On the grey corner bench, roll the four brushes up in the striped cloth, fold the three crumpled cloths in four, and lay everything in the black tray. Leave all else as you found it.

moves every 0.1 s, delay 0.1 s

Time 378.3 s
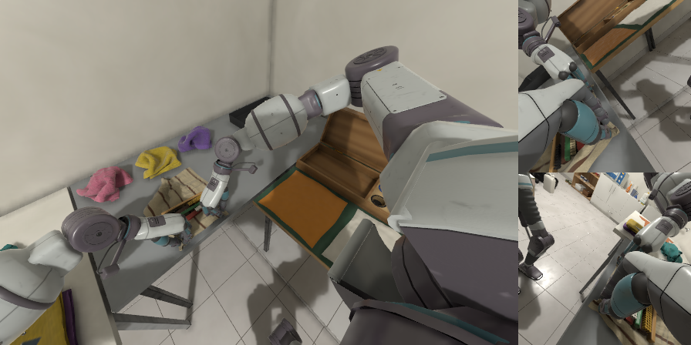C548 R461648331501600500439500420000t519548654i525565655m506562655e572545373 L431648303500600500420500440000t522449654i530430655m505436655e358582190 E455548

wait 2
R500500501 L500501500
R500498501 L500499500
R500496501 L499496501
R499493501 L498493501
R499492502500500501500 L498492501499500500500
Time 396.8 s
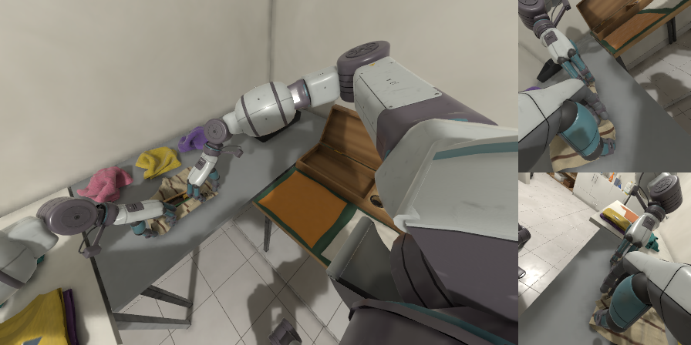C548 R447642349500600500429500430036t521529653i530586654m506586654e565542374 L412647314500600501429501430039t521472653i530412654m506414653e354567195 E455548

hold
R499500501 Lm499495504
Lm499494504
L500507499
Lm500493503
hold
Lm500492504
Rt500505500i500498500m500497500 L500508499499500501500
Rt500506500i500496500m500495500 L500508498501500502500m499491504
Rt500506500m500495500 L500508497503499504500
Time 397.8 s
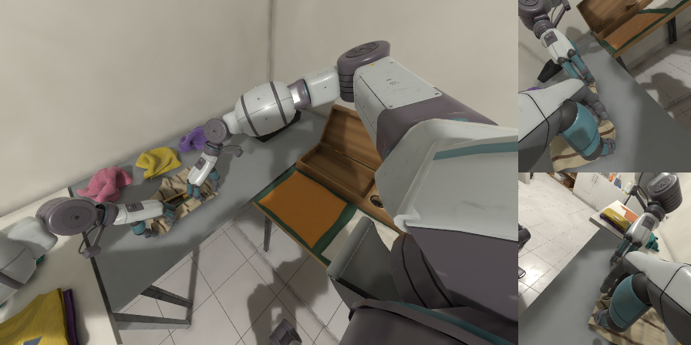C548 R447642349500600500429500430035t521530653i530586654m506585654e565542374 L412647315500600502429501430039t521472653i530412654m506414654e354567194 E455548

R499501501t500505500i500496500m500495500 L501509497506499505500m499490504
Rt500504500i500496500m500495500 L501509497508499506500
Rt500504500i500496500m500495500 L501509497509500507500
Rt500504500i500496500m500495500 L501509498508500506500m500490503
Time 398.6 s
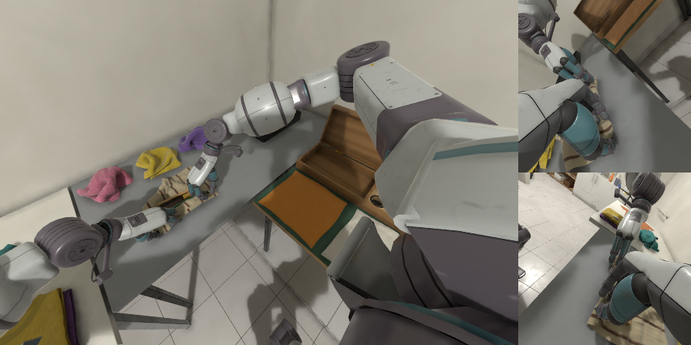C548 R447642349500600500429500430011t522543653i530576654m506572655e565542374 L412648314486596525430508429041t521472653i530412654m505410655e354570184 E455548

Rt500505500i500496500m500494500 Lm501494502
Rt500505500i500496500m500494500 L500506500499500500500m501495502
Rt500505500i500496500m500494500 Lm501496502
Rt499505499i500495500m500495499 Lm501497502
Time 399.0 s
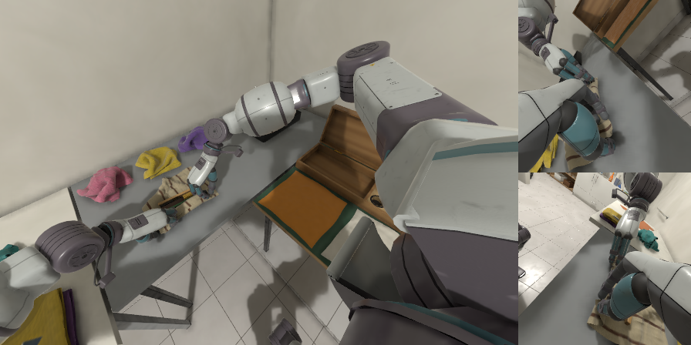C548 R447642349500600500429500430000t522549654i530571654m506565655e565542374 L412648314484595527430508430041t521472653i530412654m506409655e354571183 E455548

Rt499506499i500495500
Ri500495500 Lm500498501
Ri500494499 Lm500498501
Rt500505498i500496498 Lm500499501
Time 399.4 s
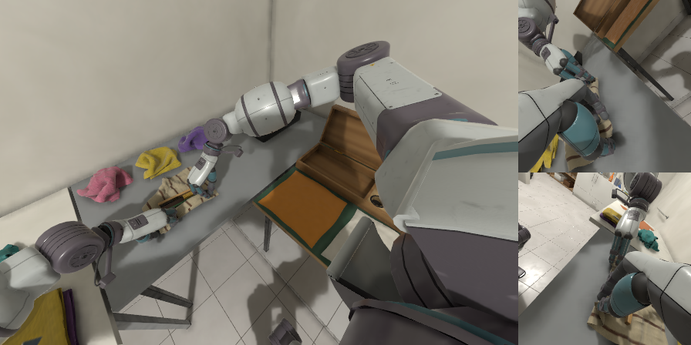C548 R447642349500600500429500430000t522551654i530566655m505563655e565542374 L413648314484595528430509430041t521472653i530412654m506409655e354571183 E455548

Rt501515495i500491496m501493497 Lm501499501
Rt502523491i499486494m501490495 Lm501500501
Rt502526490i499485494m501489495
Lm501500501
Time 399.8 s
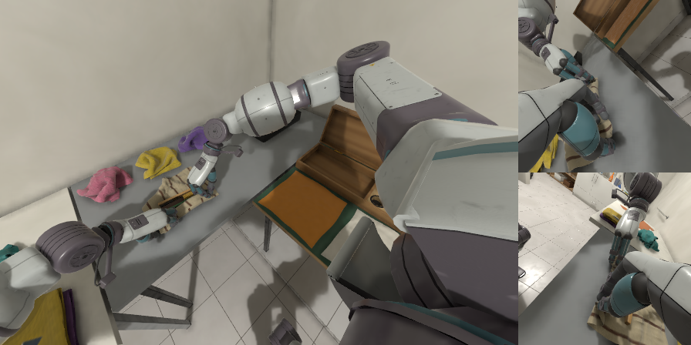C548 R447642349500600500429500430000t521552654i530564654m505562655e565542374 L413648314484595528430509430041t521472653i530412654m506409655e354571183 E455548

Lm501501501
hold
Ri498484493 Lm500501501
hold
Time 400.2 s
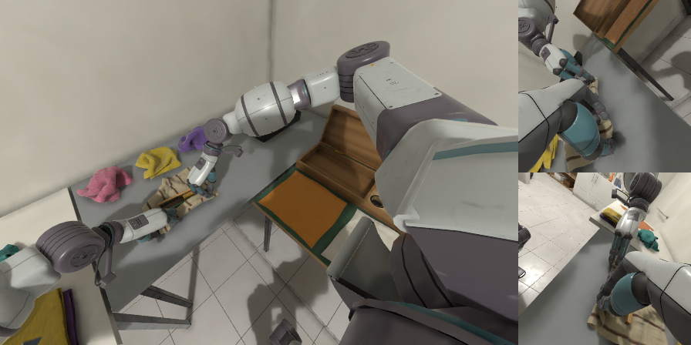C548 R447642349500600500429500429000t522553653i531565655m504562655e565542374 L413648314484595528429509430041t521472653i530412654m506410655e354571183 E455548

Lt500498500i500501500m500503500
Rt503524490 L499505499t500495500i500504500m500506499
L499504499
Ri501483493 L499503499t500495500i500504500m500500499
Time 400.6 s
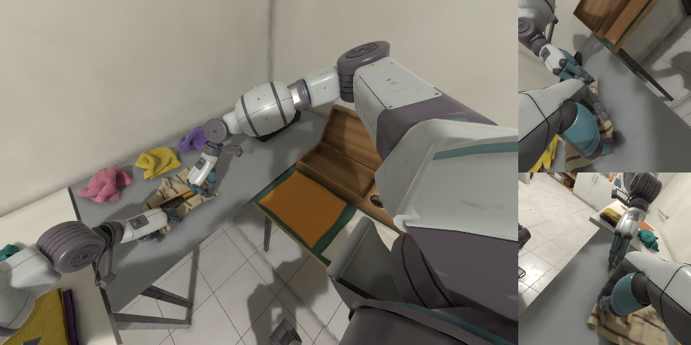C548 R447642349500600500429500429000t521553653i528565655m504561655e565542374 L413648314484595527429509430037t521470653i530414654m506412655e354571183 E455548

Lt501496500i500504500m500497500
Lt501496500i500504500
Lt501496500i500504500
Lt501495500i500504501
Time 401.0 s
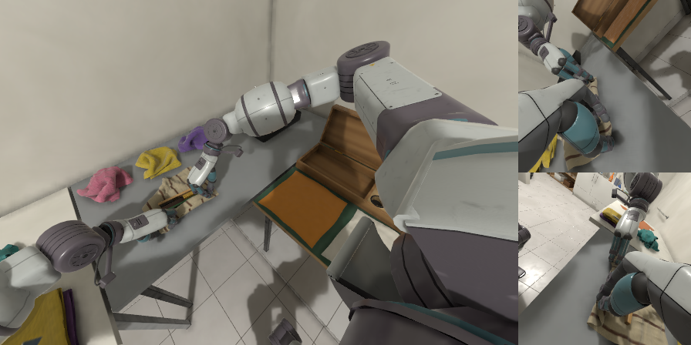C548 R447642349500600500429500430000t522553653i531565655m504561655e565542374 L413649313484595526429507429030t521466653i530419654m506413654e354571183 E455548

Lt501495500i500504500
Lt501495500i500505500
Lt501495500i500506500
Lt501495500i500505500
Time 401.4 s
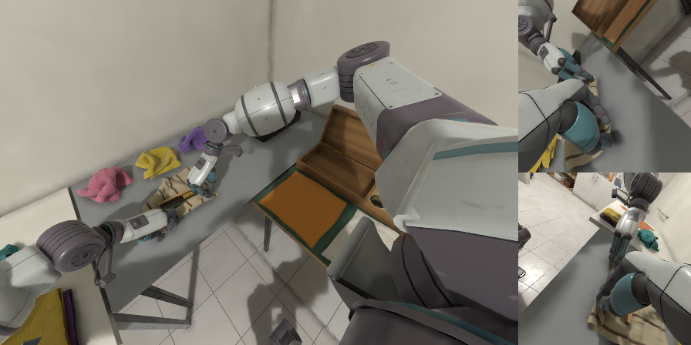C548 R447642349500600500429500430000t522553653i531565655m504561655e565542374 L413649313484595526429507429023t521461653i530424655m506413654e354571183 E455548

Lt501495500i500506500
L500503500t500495500i500507500
Lt500495499i500508499
L499503499t500495500i500509499
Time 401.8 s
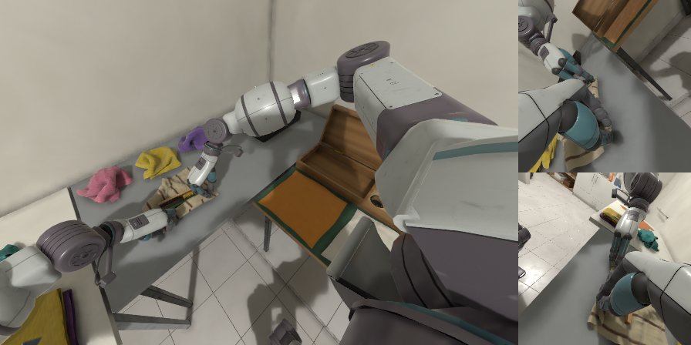C548 R447642349500600500429500430000t522553653i531565655m504561655e565542374 L413648313484595526429508430014t521455654i530429656m506413654e354571183 E455548

Lt500496500i500509499
Lt500497500
Lt500495500
hold
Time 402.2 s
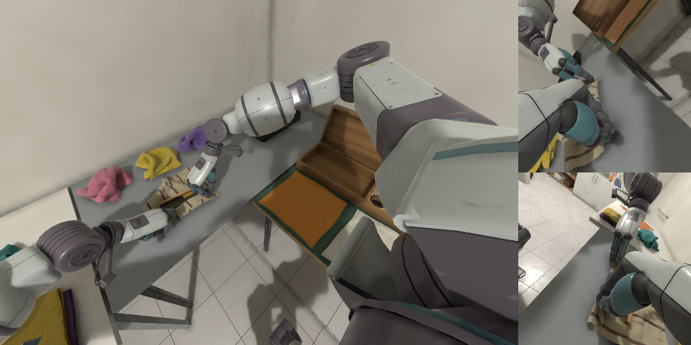C548 R447642349500600500429500430000t522553653i531565655m504561655e565542374 L413649313484595526429508430007t521451654i530437655m506412654e354571183 E455548

Lt500494499
Lt501492497i500505498m500502500
Lt502484494i499511496m500505499
Lt503476490i499517493m500507498
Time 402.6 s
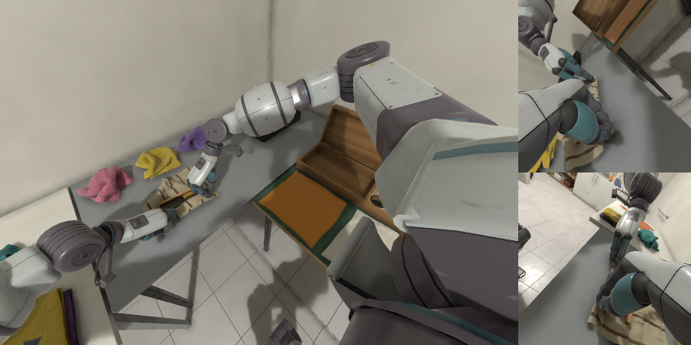C548 R447642349500600500429500430000t522553653i531565655m504561655e565542374 L413649313484595526429508430002t520448653i530436655m506414654e354571183 E455548

Lm500506498
Lt505477491i499518493
hold
hold
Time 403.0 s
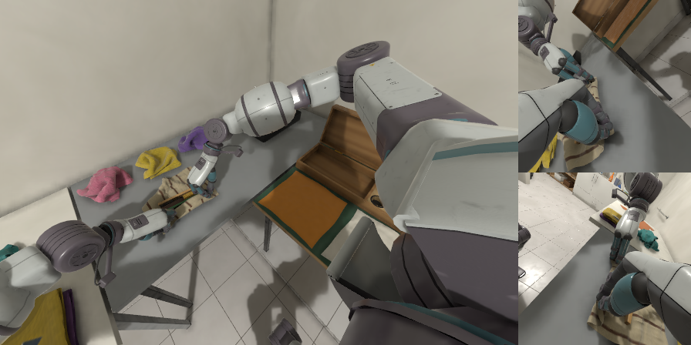C548 R447642349500600500429500430000t522553653i531565655m504561655e565542374 L413649313484595526429508430000t518446653i530437655m506419652e354571183 E455548

Lm500502500
Lt506477491i499518493
hold
hold
Lm500502499
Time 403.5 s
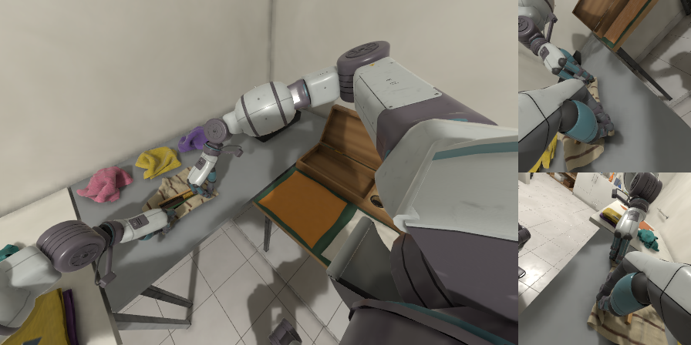C548 R447642349500600500429500429000t522553653i531565655m504561655e565542374 L413649313484595526429508430000t517439650i532441654m506420653e354571183 E455548

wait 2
R500497500501501500500 L499499500498500500500
R500494501 L498494500497499499500
R500490502500502500500 L497487502496499498500t507485494
R501489502500502500500 L496483503495499498500t506491497i497510496m501500500
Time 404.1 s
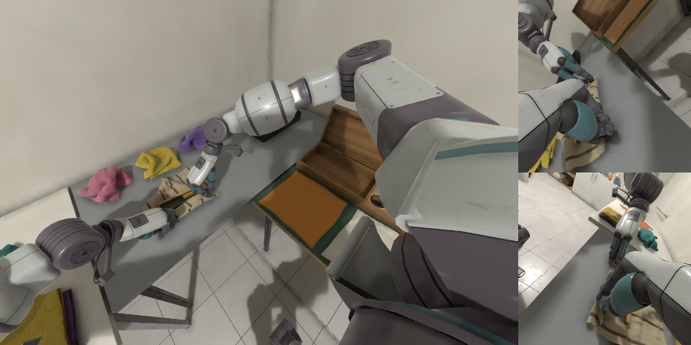C548 R447641349500600501428501430000t522553653i531565655m504561655e566542374 L413648313485596524430507429000t517438650i532441654m506420652e354570184 E455548

R501488503500502500500 L495481504494498498500t506497500i497505498m500498501
R501489504500502500500 L495483504493498497500t506496499i498506498
R501489504500503500500e505494499 L493483505493498495500t507496499
R500489505e503493500 L492483506493498495500t507493498i499508497m500501500
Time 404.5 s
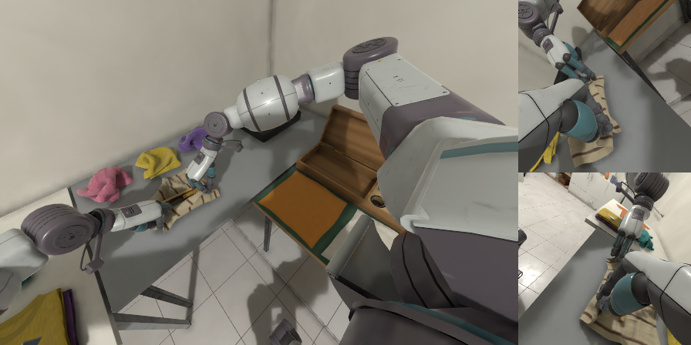C548 R448635350500600501426500433000t522553653i531565655m504561655e569539373 L410639315488598515432503427000t515440651i530441654m506418653e353564188 E455548

R500490506500502500500e503494500 L492484507494498495500t508490496i499509496e498490510
R500494504 L495491504496499497500t508488495i499511495m500502499
R500496502 L497494503t508486495i499512495m500502499
Lt508485494i498513494m500503499
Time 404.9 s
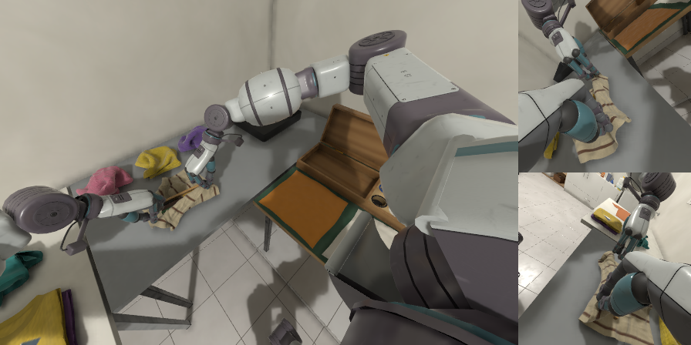C548 R448631352500600501424500435000t522553653i531565655m504561655e570537373 L408633316494599508433502425000t515438650i530442653m506419653e353560190 E455548

Lt508488495i498509495
R500500500 Lt507495497i501505497m500499500
Lt508502500i504499500m500496501
Lt506508503i502495502m500495502
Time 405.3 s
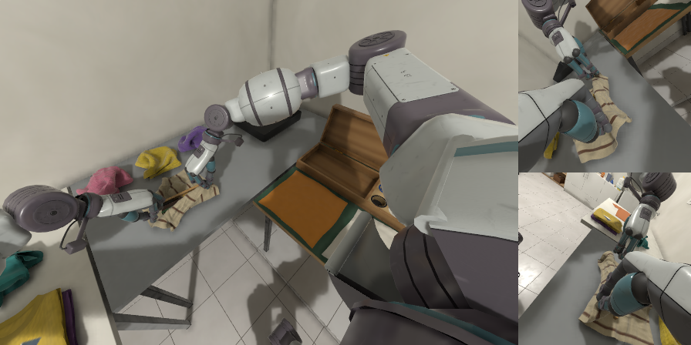C548 R448631352500600501424500435000t522553653i531565655m504561655e570537373 L408634316494600507433501425000t514437649i529442653m506421652e353560191 E455548

Li502495502
L502500500499500499500t504512503i502492503m500497501
L505500499499499499500t503524503i503482504m500494500
L508500499498497498500t502532502i503473503m500492500
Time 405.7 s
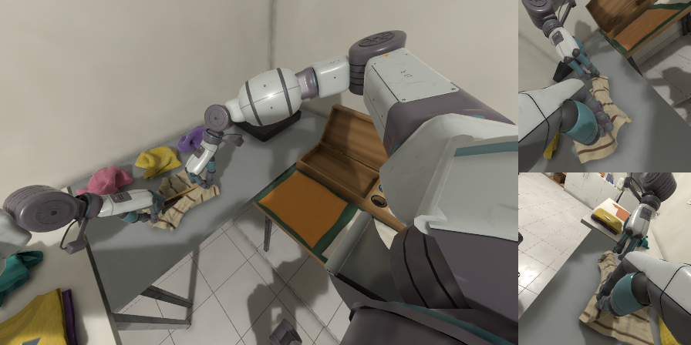C548 R448631352500600501424500435000t522553653i531565655m504561655e570537373 L409634316494600507434501425000t517445651i532437655m506415654e353560191 E455548

L510499498497497497500t501528500i500474500m500493500
L510499499497497497500t501517500i499482499
L510500499497496497500t502507501i497491499
L509501499497496497500
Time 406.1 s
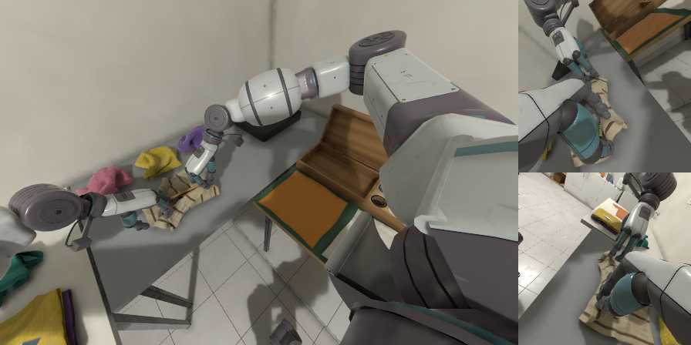C548 R448631352500600501424500435000t522553653i531565655m504561655e570537373 L412633315497600503437501423048t519476652i533409656m506407654e353560192 E455548

L508502499i498500499
L508505498499498499500t501500500
L507508498
L505510499500498500500t501500500i499500500
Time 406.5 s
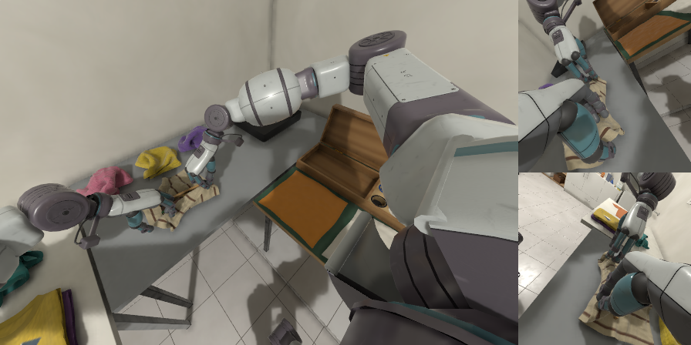C548 R448631352500600501424500435000t522553653i531565655m504561655e570537373 L416634315500600500440500420051t520478653i531407655m506407654e353561193 E455548

L504511500500498500500
L503512500
L501511501e501503502
L500511501e501502502
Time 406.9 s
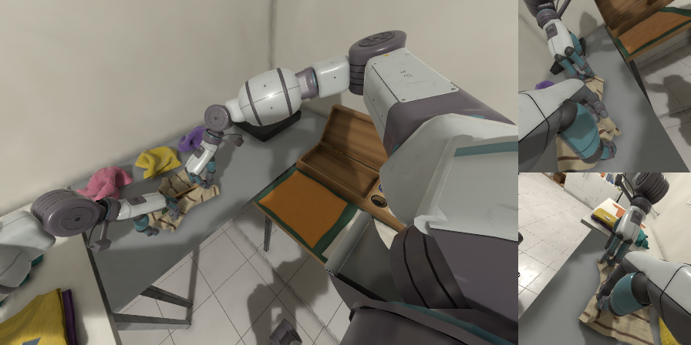C548 R448631352500600501424500435000t522553653i531565655m504561655e570537373 L418639314500600500442500419051t521478653i530407655m506407654e354564194 E455548

L500510501
L501511500
L501509500
L500507500
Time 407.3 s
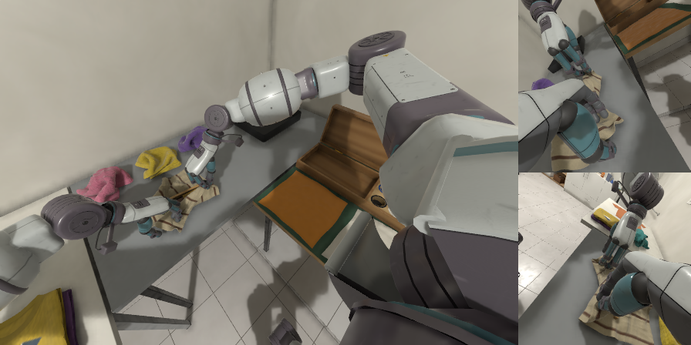C548 R448632352500600501424500435000t522553653i531565655m504561655e570537373 L418644315500600500442500419051t521478653i530407655m506407654e354566195 E455548

L500505500
L500503500
hold
hold
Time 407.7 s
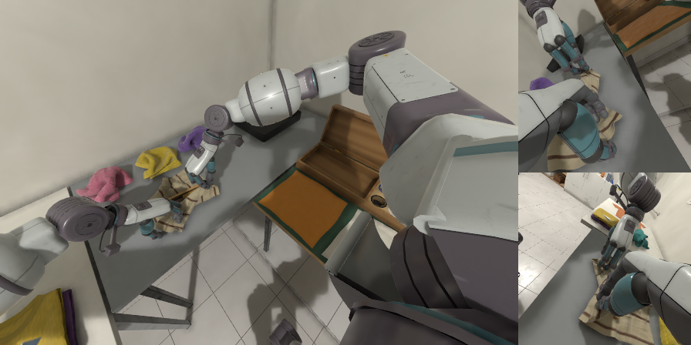C548 R448632352500600501424500435000t522553653i531565655m504561655e570537373 L418646315500600500442500419051t521478653i530407655m506407654e354567195 E455548

L501497500500501500500i500501500m500501500
L502495500500502500500t500496500i500504500m500504500
L504493500501504501500t501497500i500503500m500501500
L506493500501505501500t501490499i500507499m500503499
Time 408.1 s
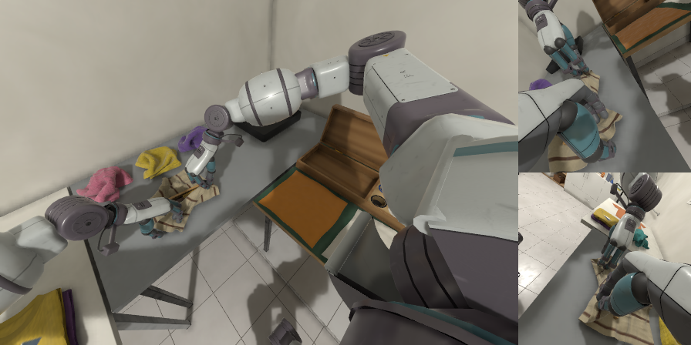C548 R448632352500600501424500435000t522553653i531565655m504561655e570537373 L419645315500600500440500420046t521476653i530409655m506409654e354567195 E455548

L508495501500506500500t500499500i500501500m500501500
L510498501499506500500t500498500i500503500m500502500
L510501502500506500500t500502501i500498501m500500501
L510503502500506500500i500499500
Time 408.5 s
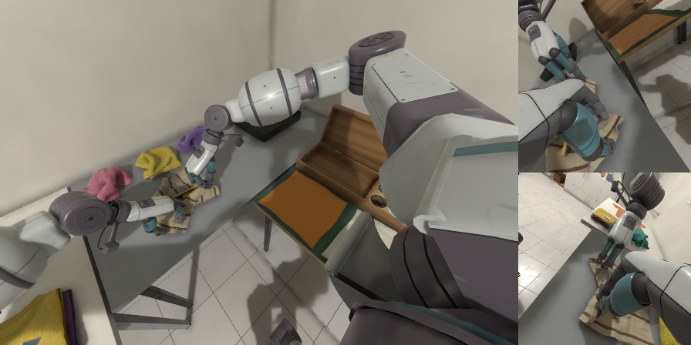C548 R448632352500600501424500435000t522553653i531565655m504561655e570537373 L422643315499600500433500425040t522472653i529413655m506411654e355566197 E455548

L508504502500505500500i500498500
L504505501
L501507501e500501503
L500508500
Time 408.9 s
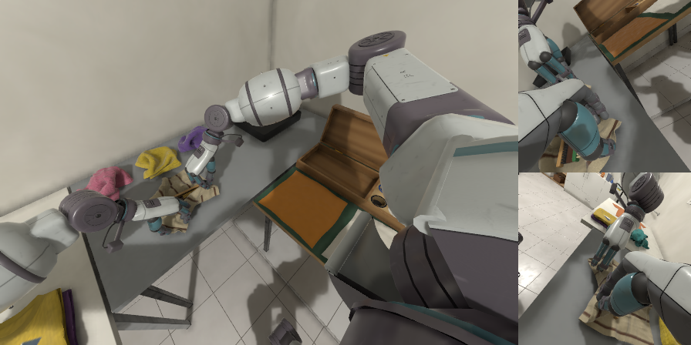C548 R448632352500600501424500435000t522553653i531565655m504561655e570537373 L425645316499600501429500429042t522473653i530411655m506410655e355567200 E455548

L500507500
L500504500
L500503500
hold
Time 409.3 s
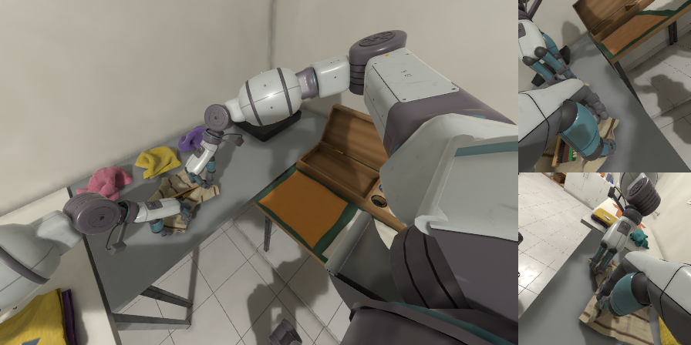C548 R448631352500600501424500435000t522553653i531565655m504561655e570537373 L425647316500600501429500429042t522473653i530411655m506410655e355568200 E455548

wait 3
L500501500
L500502500
L500503500
hold
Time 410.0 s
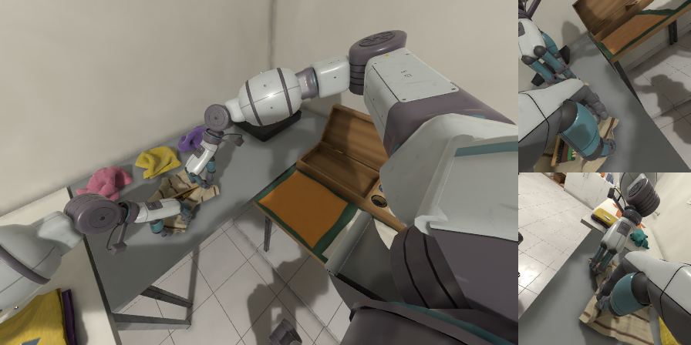C548 R448631352500600501424500435000t522553653i531565655m504561655e570537373 L425648316500600501429500429042t522473653i530411655m506410655e356568200 E455548

L500502500
L500502500
hold
L500502500
Li501500500
hold
Lt500496500i500504500m500504500
L501502501t500494500i500505500m500506500
L502503502i500505500m500506500
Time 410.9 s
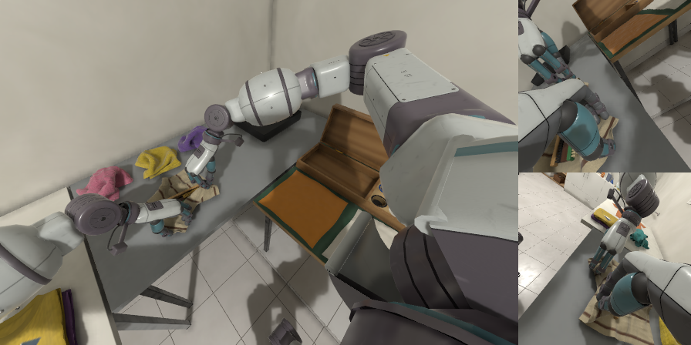C548 R448631352500600501424500435000t522553653i531565655m504561655e570537373 L425648316500600501430500429041t522473654i530412655m506411655e356569200 E455548

L502503502t500495500i500505500m500506500
L502503501t500495500i500505500m500506500
L502503501t500494500i500505500m500506500
L502502502t500494500i500505500m500506500
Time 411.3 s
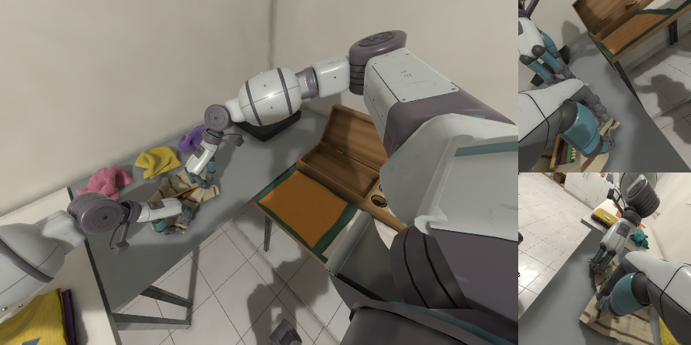C548 R448631352500600501424500435000t522553653i531565655m504561655e570537373 L426648317500600501429500429028t521467654i530419655m506419655e356569202 E455548

Lt500493499i500505500m500506499
L501503502t500493499i500505500m500507499
Lt500494500i500506500m500506500
Lt500496500i500505500m500505500
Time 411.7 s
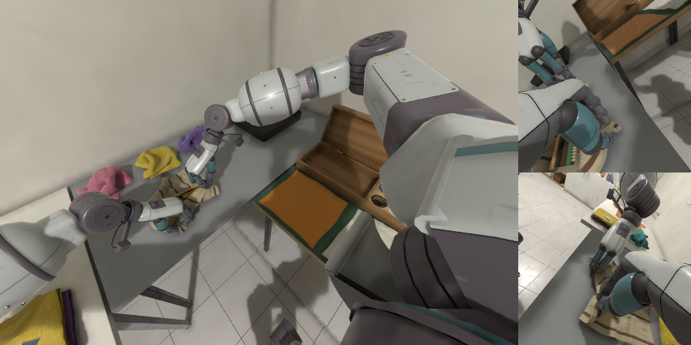C548 R448631352500600501424500435000t522553653i531565655m504561655e570537373 L426648317500600501429500429014t521460653i530425655m506427654e356569202 E455548

Lt500496500i500506500m500505500
Lt500495500i500506500m500506500
Lt500495500i500506500m500506500
Lt500495500i500506500m500506500
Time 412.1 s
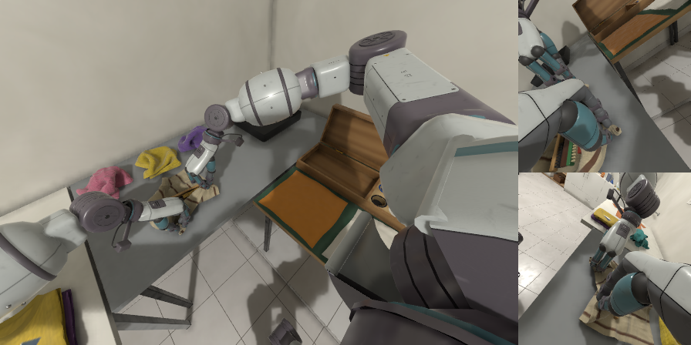C548 R448631352500600501424500435000t522553653i531565655m504561655e570537373 L427648317500600501429500429001t521455654i530433655m506434655e356569202 E455548

Lt500494499i500506499m500505499
Lt500493499
Lt500492498i500506498m501504498
Lt501483494i499512495m501507496
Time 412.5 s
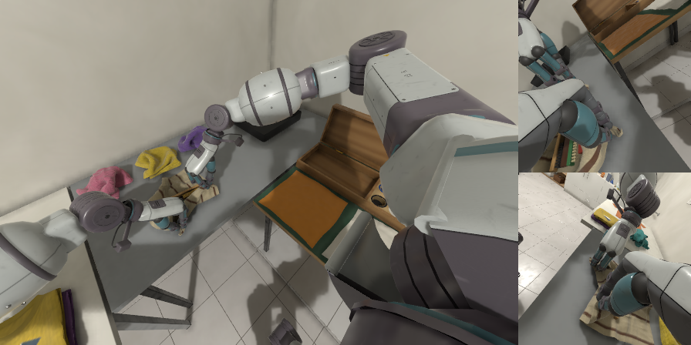C548 R448631352500600501424500435000t522554653i531565655m504561655e570537373 L426648317500600501429500429000t521453654i530436655m506437656e356569203 E455548

Lt502474490i498518493m501510495
Lt503472489i498519492m501511495
hold
hold
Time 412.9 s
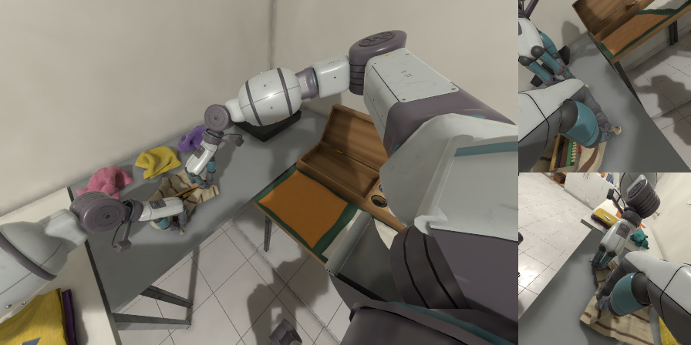C548 R448631352500600501424500435000t522554653i531565655m504561655e570537373 L427648317500600501429500429000t519453654i525436655m506439655e356569203 E455548

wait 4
L499502500
L498499499
R500499501 L497494499
R499498501500499500500 L496487500499499499500
R499498502 L495483501
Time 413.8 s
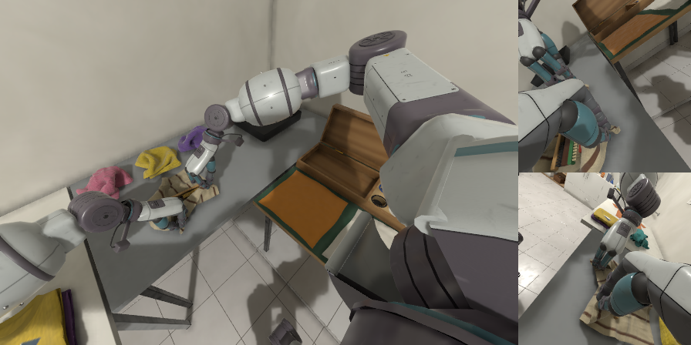C548 R448631352500600501424500435000t522554653i531565655m504561655e570537373 L426647317500600501429500429000t519453654i525436655m506439655e356568202 E455548

L493483501499498500500
R500499502499500500500 L491485502
R500498502 L489486502500497500500
R500498502 L488488502500497500500e498490497
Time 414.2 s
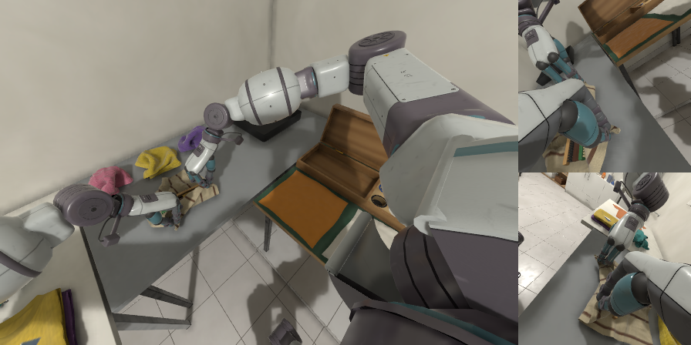C548 R448630353500600500425500434000t522554653i531565655m504561655e570537373 L423640318500600500431500428000t519453654i525436655m506439655e355565201 E455548

R500499501500501500500 L487489502500497500500
R499498501 L485490504500496500500
R500499502500501499500 L483491504500496500500
R500498503 L482492505500497500500
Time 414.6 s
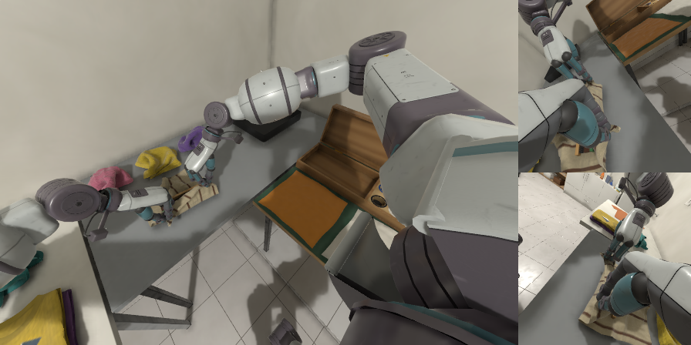C548 R447630353500600500424499434000t522554653i531565655m504562655e570537373 L418635319500600500435500424000t519452654i525436655m506440655e354562199 E455548

R500499503501501500500 L482494504499497500500t506474490
R500499502501502500500 L484496503499497500500
R500498501 L488497503500498500500
L491498503
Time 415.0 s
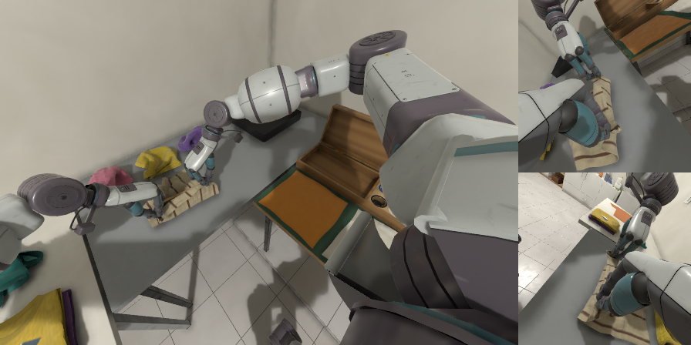C548 R447629354500600500423500436000t522554653i531565655m504561655e570537373 L411632321501600499438500422000t518449653i526438654m506440655e354561198 E455548

hold
hold
L500501500
hold
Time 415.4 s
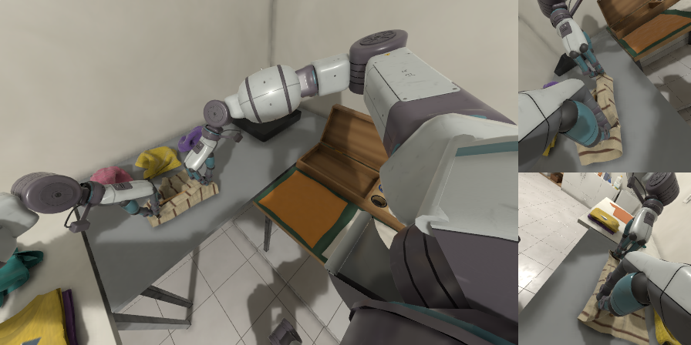C548 R447629354500600500423500436000t522554653i531565655m504561655e570537373 L408632322501600499439500421000t518449653i526438655m506440655e354561197 E455548

hold
hold
hold
R501500499
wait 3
